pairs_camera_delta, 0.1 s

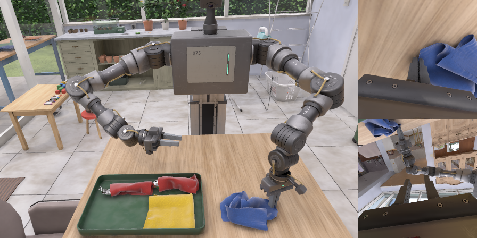R -6 86 1007, 97 8 -23, 24 -47 85, 31. L 350 315 947, 0 89 46, -93 17 -33, 2. Base. Camera 756, -4 -88 -48

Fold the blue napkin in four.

R: position x=+0 y=+0 z=+0 | L: position x=+2 y=+2 z=+2 rotation rx=+0.1 ry=+0.0 rz=-0.1 grip=-2 | base forward=+0 left=+0 turn_left=+0.0
